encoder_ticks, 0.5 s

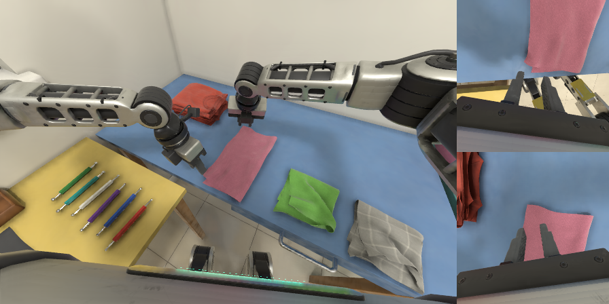R joints 89 12 -101 80 70 -72 75, 547 -18 858, 36 -2 -93, -4 -100 1, 26. L joints 86 50 -99 125 84 -68 42, 345 117 854, 1 -24 -97, -55 -81 19, 31. Torso joints 365. Base. Head 5 52. Camera 115 7 1231, 61 5 -79, 9 -100 0
3060,2189,896,2958,2842,1225,2904,26,3031,2617,919,3476,3001,1272,2531,31,365,0,0,2048,2104,2640

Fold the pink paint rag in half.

3071,2293,888,3164,2843,1249,2819,30,3049,2555,899,3460,2987,1233,2385,37,365,0,0,2048,2104,2639
